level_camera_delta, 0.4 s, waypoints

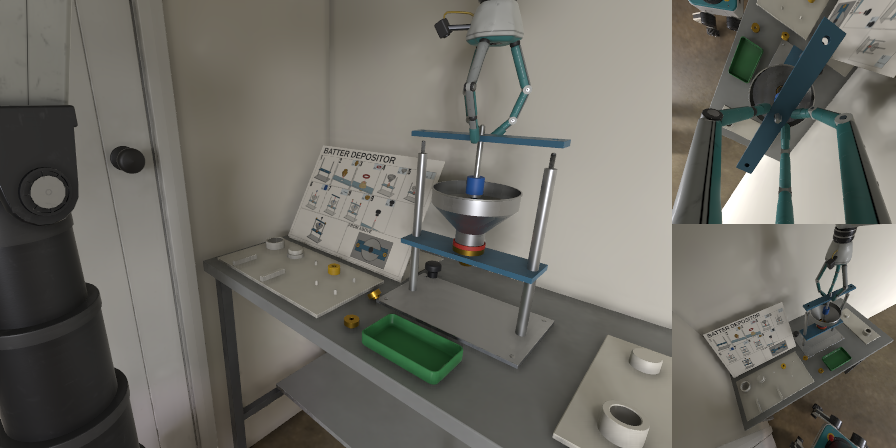R 254 63 670, 0 100 -2, 70 1 72, 28, tips 0 -29 200, 12 11 198, -13 10 197. Base. Camera 402, 0 32 95, 100 0 0

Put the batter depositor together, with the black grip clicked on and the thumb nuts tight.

R500511500500500500485t500518496i497486497m501488498 B500500500
